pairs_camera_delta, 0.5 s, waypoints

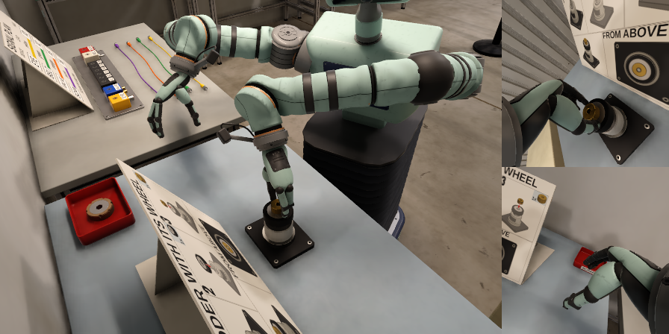R -158 -88 793, 23 92 31, -89 33 -31, 70, tips 13 -2 105, 18 81 106, 4 81 106. L 53 73 701, 6 76 65, -39 -58 71, 21, tips 12 -16 104, 13 -63 105, 5 -36 62. Base. Camera 619, -6 -75 -65

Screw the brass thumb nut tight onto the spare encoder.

R: position x=+0 y=+0 z=+0 rotation rx=+0.0 ry=+0.0 rz=+0.0 grip=-1 thumb thumb_x=+0 thumb_y=+0 thumb_z=+0 index index_x=+0 index_y=+0 index_z=+0 middle middle_x=+0 middle_y=+0 middle_z=+0 | L: position x=+0 y=-1 z=+1 rotation rx=+0.0 ry=+0.1 rz=+0.0 grip=-21 thumb thumb_x=+1 thumb_y=-13 thumb_z=-2 index index_x=+1 index_y=+14 index_z=-2 middle middle_x=+0 middle_y=+0 middle_z=-3 | base forward=+0 left=+0 turn_left=+0.0
